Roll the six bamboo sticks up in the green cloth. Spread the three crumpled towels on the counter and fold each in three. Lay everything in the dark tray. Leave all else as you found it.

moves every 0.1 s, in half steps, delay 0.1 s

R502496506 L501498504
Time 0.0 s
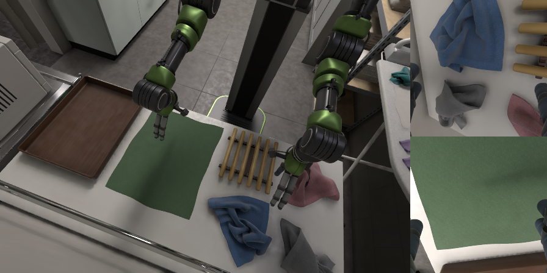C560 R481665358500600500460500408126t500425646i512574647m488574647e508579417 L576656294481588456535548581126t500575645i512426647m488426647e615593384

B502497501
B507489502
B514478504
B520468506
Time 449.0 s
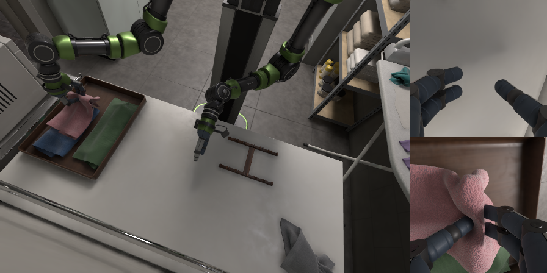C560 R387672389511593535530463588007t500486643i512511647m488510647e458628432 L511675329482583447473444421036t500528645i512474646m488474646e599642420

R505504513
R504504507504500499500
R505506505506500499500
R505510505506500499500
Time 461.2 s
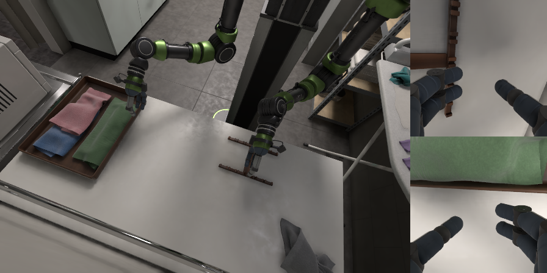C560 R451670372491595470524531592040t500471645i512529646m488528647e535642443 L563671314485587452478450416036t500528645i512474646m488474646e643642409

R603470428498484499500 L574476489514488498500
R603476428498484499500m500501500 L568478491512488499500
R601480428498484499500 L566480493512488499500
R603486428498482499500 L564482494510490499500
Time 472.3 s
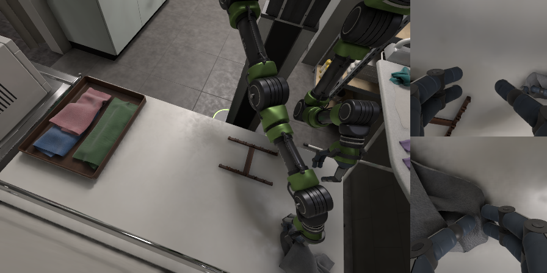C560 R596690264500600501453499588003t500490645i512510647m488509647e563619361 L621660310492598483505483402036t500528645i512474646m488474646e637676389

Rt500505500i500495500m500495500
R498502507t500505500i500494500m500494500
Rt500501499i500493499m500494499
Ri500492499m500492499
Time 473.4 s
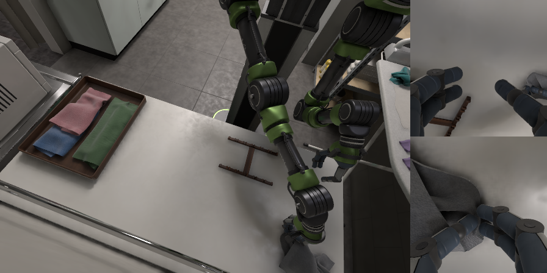C560 R596689264500600501453499588000t500490646i512507648m488507647e563619361 L621660310492598483505483402036t500528645i512474646m488474646e637676389

hold
R498502507
R498498507
R498494507498500501500
R498488507
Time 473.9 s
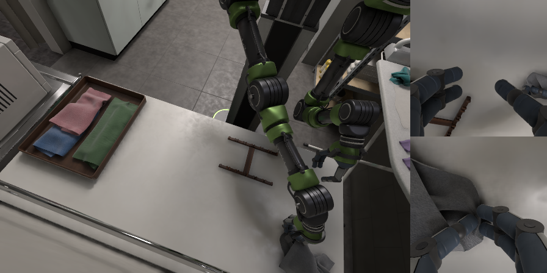C560 R596689264500600500453500588000t500490646i512507648m488507647e563620361 L621660310492598483505483402036t500528645i512474646m488474646e637676389

R498480507498500499500
R496474507497500497500
R496468509495500497500
R496466509495500497500
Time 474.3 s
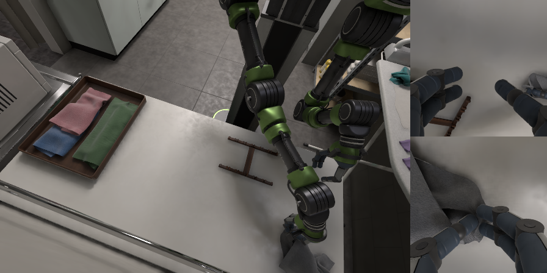C560 R595686264501600499453502588000t500490646i512506648m488507647e562626364 L621660310492598483505483402036t500528645i512474646m488474646e637676389

R496464509495500497500
R494464510495500497500
R495464512495500497500
R495464512495500497500
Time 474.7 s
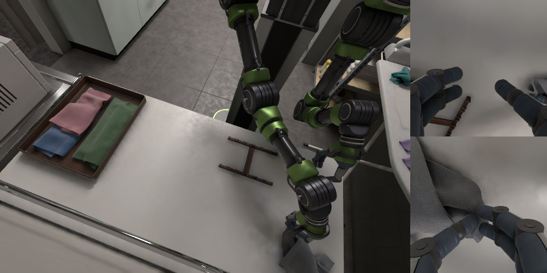C560 R595679265503600495453505588000t500490646i512506648m488507647e561632367 L621660310492598483505483402036t500528645i512474646m488474646e637676389

R495468512495500497500
R494472510495500497500
R496478507
R497486505
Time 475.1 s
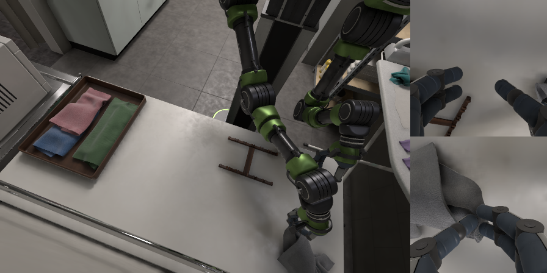C560 R594674267504600493453509588000t500490646i512506647m488507647e560635369 L621660310492598483505483402036t500528645i512474646m488474646e637676389

R497492505
hold
hold
hold
hold
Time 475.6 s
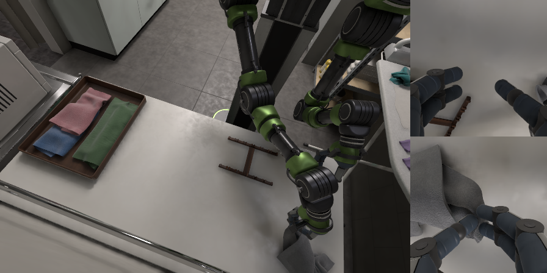C560 R594674267504600493453508588000t500490646i512506647m488507647e560635369 L621660310492598483505483402036t500528645i512474646m488474646e637676389

R499496502 L499496502
R501488502 L499488502
R499474502e499478498 L499474502e498480494
R499458502e499462498 L499460502e499462498
R499444502e499448498 L499446504e499448498
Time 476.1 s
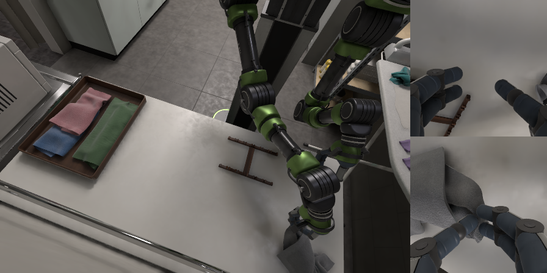C560 R594669267504600493453509588000t500490646i512506647m488507647e560632369 L621656310492598483505483402036t500528645i512474646m488474646e637674388

R499438504e499444498 L499438504e498446492
R499438504e501444498 L499436504e497446490
R499442502e499444498 L499442502e498446494
R499446502e499446498 L499446502e499448498
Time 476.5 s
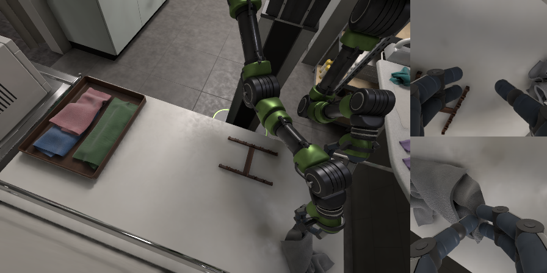C560 R594660267504600492453509588000t500490646i512506647m488507647e561623368 L621646310492598483505483402036t500528645i512474646m488474646e637664386

R499448502e499448498 L499448502e500450500
R499448504e499448498 L499448502e499450498
R499448504e499448498 L499448502e500450500
R499448502e499448498 L499450502e501450502
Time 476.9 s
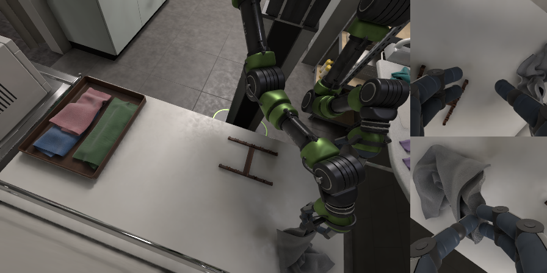C560 R594651267504600493453509588000t500490646i512506647m488507647e561614368 L621637310492598483505483402036t500528645i512474646m488474646e637655386

R499448502e499448498 L499450502e500450500
R499450502e499448498 L499450502e500450500
R499448502e499448498 L499448502e500450500
R499450502e500448500 L499450502e501450502
